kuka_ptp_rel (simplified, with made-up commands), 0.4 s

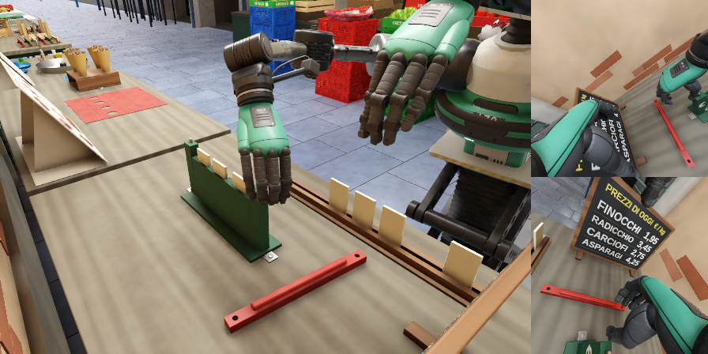R joints 112 35 -88 63 114 -67 -35, 666 -136 977, 1 1 -100, 49 87 1, 43, tips 15 18 125, 21 76 125, 4 76 125, -12 76 122, -28 79 110. L joints 123 20 -76 78 -107 94 -124, 600 22 1125, 0 0 -100, -100 0 0, 96, tips 15 12 123, 21 -106 124, 4 -106 125, -13 -107 122, -28 -104 102. Torso joints 168. Camera 1007 235 1292, -57 -65 -50, -74 67 -3

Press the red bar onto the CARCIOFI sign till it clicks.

R: PTP_REL {A1 -6.99, A2 -11.75, A3 3.36, A4 -13.86, A5 2.41, A6 -4.62, A7 -18.52}
